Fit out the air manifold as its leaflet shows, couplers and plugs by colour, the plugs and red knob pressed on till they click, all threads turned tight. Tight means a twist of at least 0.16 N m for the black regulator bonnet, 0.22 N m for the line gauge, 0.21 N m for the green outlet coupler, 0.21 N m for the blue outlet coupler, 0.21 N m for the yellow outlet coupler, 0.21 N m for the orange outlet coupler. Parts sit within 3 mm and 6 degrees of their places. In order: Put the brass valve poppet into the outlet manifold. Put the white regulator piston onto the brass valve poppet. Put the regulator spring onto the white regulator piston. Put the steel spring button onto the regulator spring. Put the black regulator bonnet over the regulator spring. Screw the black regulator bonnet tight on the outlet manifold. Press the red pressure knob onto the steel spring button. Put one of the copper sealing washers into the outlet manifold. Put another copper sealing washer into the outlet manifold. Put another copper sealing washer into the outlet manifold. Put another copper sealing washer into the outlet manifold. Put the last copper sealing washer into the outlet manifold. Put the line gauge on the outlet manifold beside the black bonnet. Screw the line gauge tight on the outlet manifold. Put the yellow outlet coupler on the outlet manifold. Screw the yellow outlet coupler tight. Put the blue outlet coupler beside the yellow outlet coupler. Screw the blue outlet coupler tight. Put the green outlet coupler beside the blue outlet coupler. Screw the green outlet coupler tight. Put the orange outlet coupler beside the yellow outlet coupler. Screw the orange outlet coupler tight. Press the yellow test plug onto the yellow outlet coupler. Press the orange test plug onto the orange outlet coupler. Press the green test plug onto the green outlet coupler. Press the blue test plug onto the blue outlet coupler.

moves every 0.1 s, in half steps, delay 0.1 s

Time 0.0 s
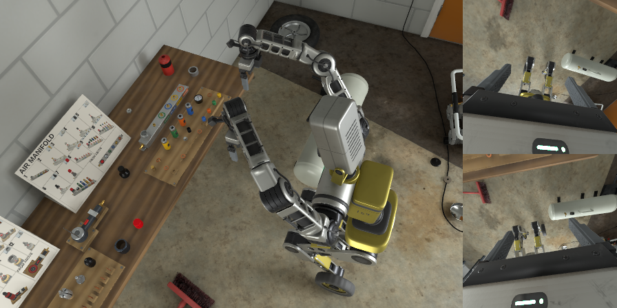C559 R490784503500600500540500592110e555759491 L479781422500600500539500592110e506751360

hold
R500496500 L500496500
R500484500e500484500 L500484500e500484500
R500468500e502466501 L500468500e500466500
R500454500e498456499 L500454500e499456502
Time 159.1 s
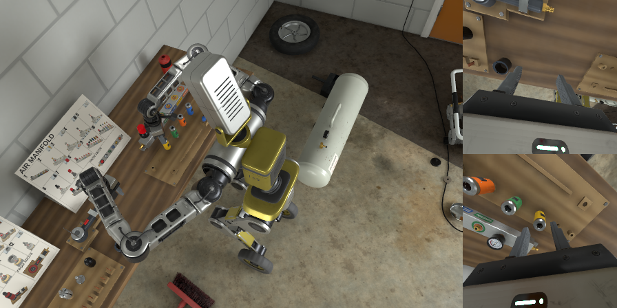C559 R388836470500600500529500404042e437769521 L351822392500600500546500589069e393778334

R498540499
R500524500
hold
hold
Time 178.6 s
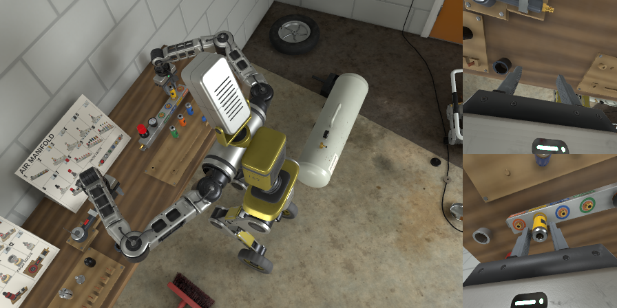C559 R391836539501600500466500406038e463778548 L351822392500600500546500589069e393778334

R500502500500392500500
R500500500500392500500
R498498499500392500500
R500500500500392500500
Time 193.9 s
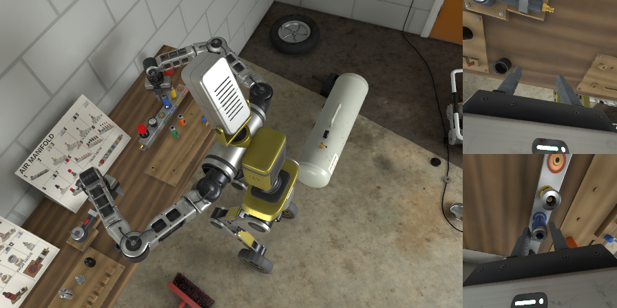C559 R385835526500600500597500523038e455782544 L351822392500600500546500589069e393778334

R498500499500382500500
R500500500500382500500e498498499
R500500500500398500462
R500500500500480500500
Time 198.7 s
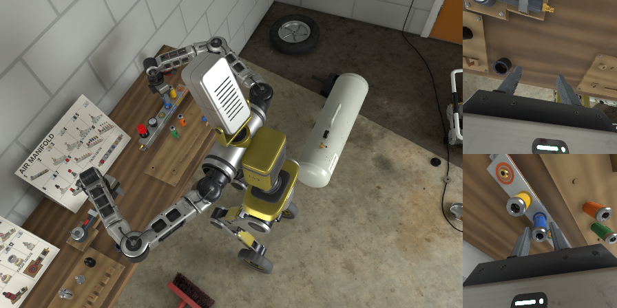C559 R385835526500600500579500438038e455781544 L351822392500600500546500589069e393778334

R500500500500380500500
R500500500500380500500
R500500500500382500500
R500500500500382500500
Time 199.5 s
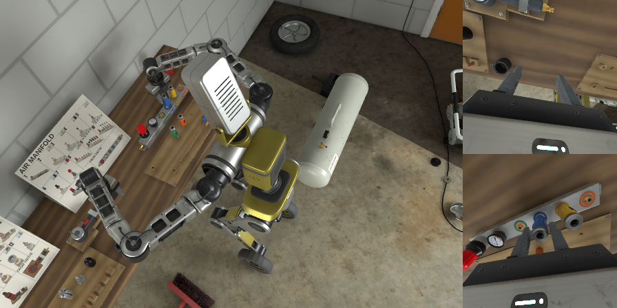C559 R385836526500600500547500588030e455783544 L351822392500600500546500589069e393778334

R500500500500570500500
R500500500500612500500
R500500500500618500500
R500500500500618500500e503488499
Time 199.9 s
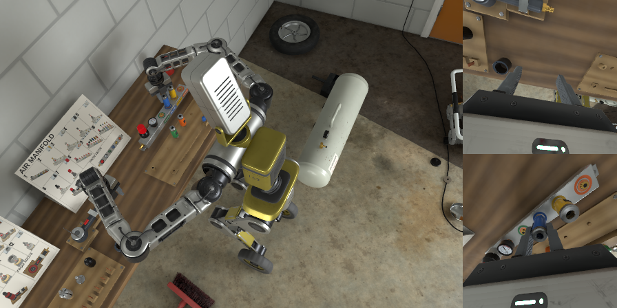C559 R385836526500600500592500540027e455783544 L351822392500600500546500589069e393778334

R500500500500620500500
R500500500500620500500
R500500500500620500500
R500500500500620500500
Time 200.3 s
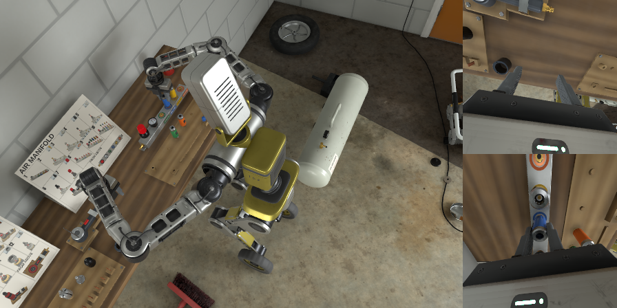C559 R385836526500600500588500453027e455781544 L351822392500600500546500589069e393778334

R500500500500618500500
R500500500500618500500
R500500500500620500500
R500500500500620500500e499486497
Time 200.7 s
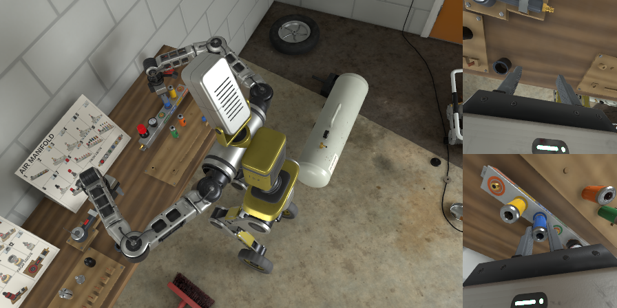C559 R385836526500600500518500402027e455780544 L351822392500600500546500589069e393778334

R500500500500620500500
R500500500500620500500
R501500498500618500500
R501500498500618500500
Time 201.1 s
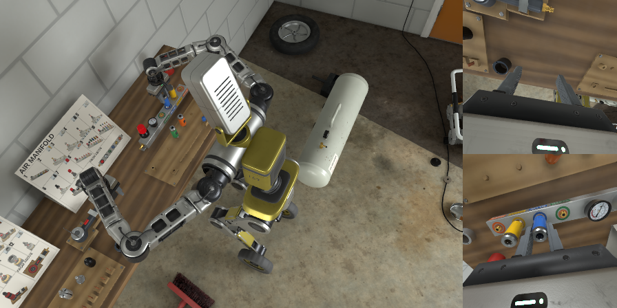C559 R385836527500600500434500424027e455778543 L351822392500600500546500589069e393778334

R501500498500620500500
R501500498500620500500
R501500498500618500500
R501500498500618500500e502484496
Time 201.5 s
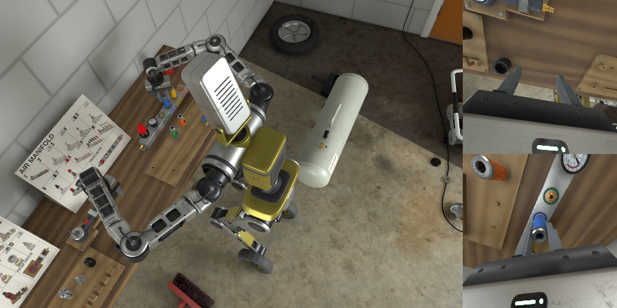C559 R385836527500600500400500504027e455777543 L351822392500600500546500589069e393778334

R501500498500620500500
R501500498500620500500
R501500498500610500500
R500500500500568500500
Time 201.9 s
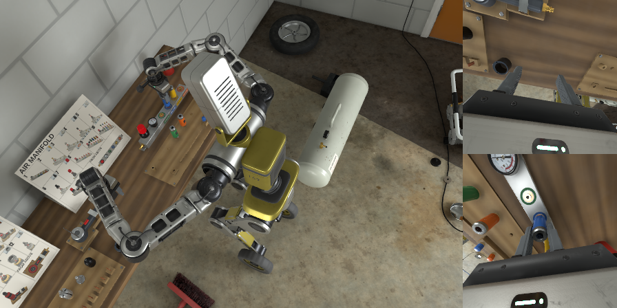C559 R385836527500600500439500579027e455774542 L351822392500600500546500589069e393778334

R500500500500526500500
hold
hold
R500500500500450500511
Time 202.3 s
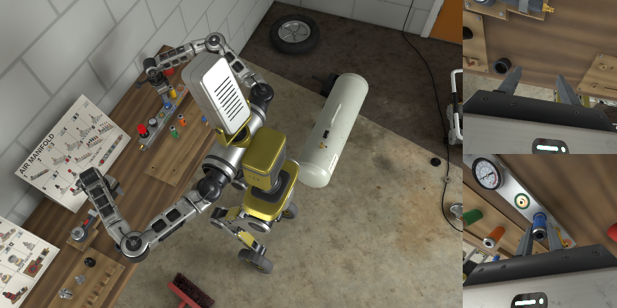C559 R385836527500600500448500586027e455774542 L351822392500600500546500589069e393778334

R500500500500400500500
R500500500500382500500
R500500500500380500500
R500500500500380500500
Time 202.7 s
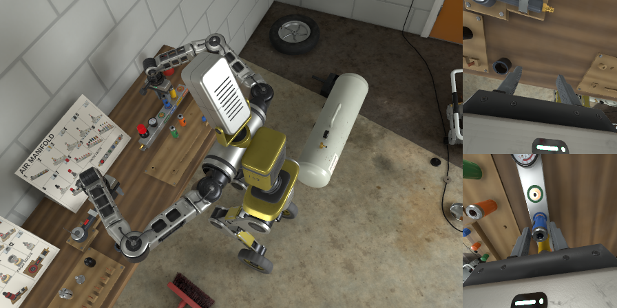C559 R385836526500600500402500521038e455776543 L351822392500600500546500589069e393778334

R500500500500382500500
R500500500500382500500
R500500500500380500500e502502501
R500500500500380500500
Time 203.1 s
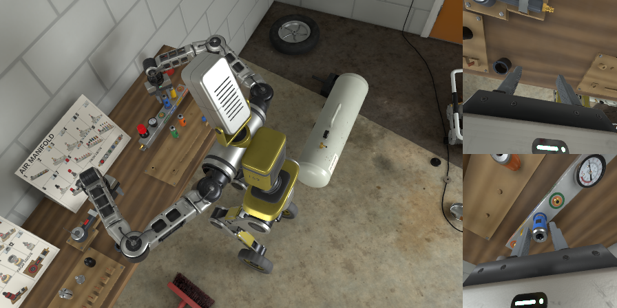C559 R385836526500600500422501437038e455778543 L351822392500600500546500589069e393778334

R500500500500382500500
R500500500500382500500
R500500500500382500500
R500500500500380500500
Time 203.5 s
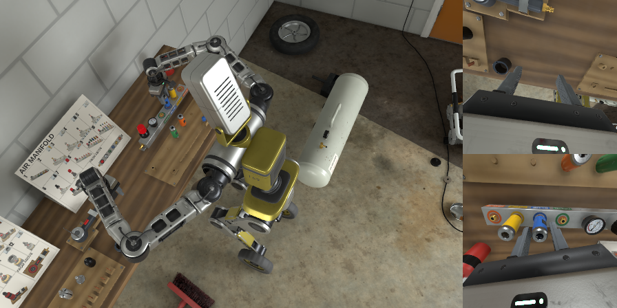C559 R385836526500600501500501400038e455780543 L351822392500600500546500589069e393778334

R500500500500380500500
R500500500500382500500
R500500500500382500500e502498501
R500500500500380500500
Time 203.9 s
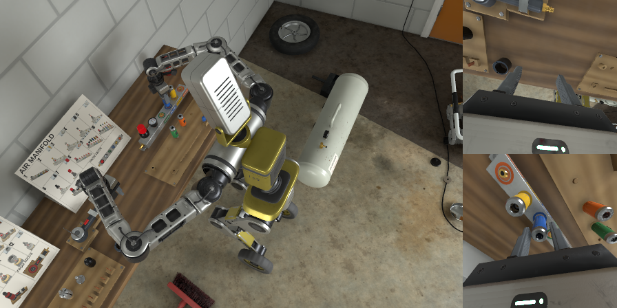C559 R385836526500600500578501438038e455781544 L351822392500600500546500589069e393778334

R500500500500396500462
R500502500500480500500
R500500500498568499500
R500500500498610499500
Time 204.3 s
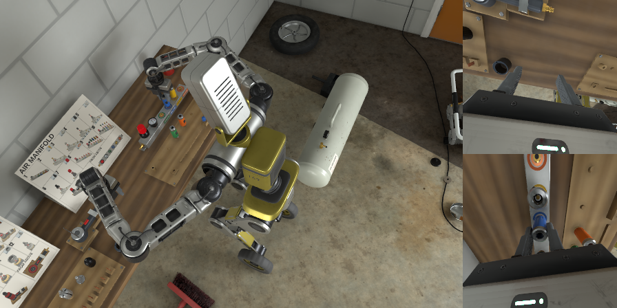C559 R385836526500600500588501453028e455781544 L351822392500600500546500589069e393778334

R500500500500618500500
R500500500500618500500
R500500500500618500500e499490497
R500500500500616500500
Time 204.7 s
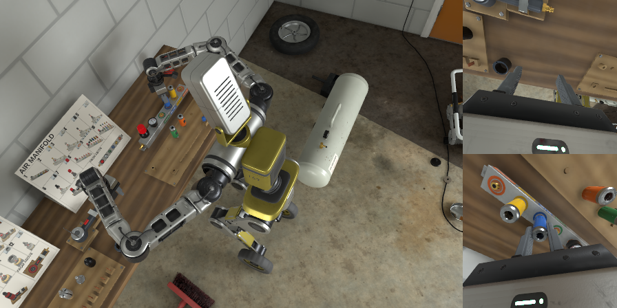C559 R385836527500600500519501402028e455780543 L351822392500600500546500589069e393778334

R501500498500616500500
R501500498500618500500
R501500498500618500500
R501500498500618500500
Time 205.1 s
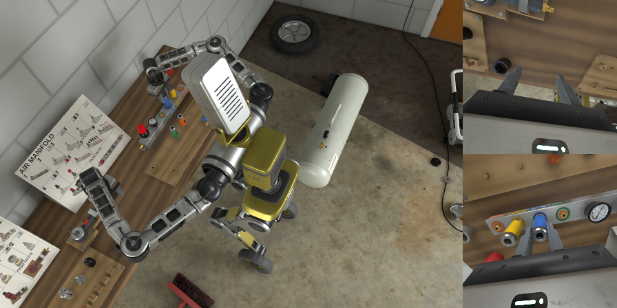C559 R385836527500600500437500423028e455779543 L351822392500600500546500589069e393778334

R501500498500616500500e501488498
R501500498500616500500
R501500498500618500500
R501500498500618500500
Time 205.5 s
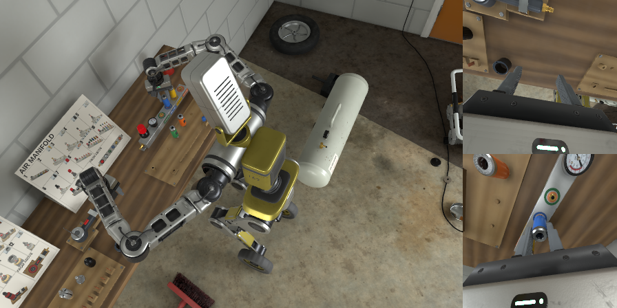C559 R385836527500600500400500500028e455777543 L351822392500600500546500589069e393778334

R501500498500608500500
R501500498500568500500
R500500500500528500500
hold
